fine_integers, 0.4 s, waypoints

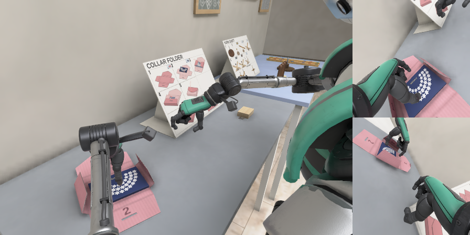R 491 -104 901, 25 4 -97, 70 68 21, 37, tips 15 11 113, 15 83 114, 6 44 74, -10 41 66, -22 39 60. L 543 161 874, 3 -6 -100, -78 63 -6, 47, tips 15 -4 123, 15 -89 124, 7 -44 74, -9 -40 66, -21 -39 60. Base. Camera 134 456 1289, 51 -73 -46, -81 -58 1
49089,-10354,90098,11573,26821,1989,3717,1488,1110,11348,1506,8288,11423,602,4367,7445,-985,4056,6587,-2160,3932,5958,54350,16080,87413,13551,-28315,1066,4707,1492,-423,12304,1487,-8899,12420,654,-4361,7441,-947,-4046,6590,-2136,-3932,5996,0,0,0

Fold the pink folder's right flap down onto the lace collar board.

49106,-10501,90061,11650,26840,1976,3731,1556,1129,11346,1504,8291,11419,601,4366,7434,-955,4040,6574,-2119,3955,5970,54116,16574,87519,17657,-26319,548,4659,1477,-440,12288,1467,-8967,12431,655,-4369,7443,-947,-4045,6598,-2120,-3934,6006,1,13,3
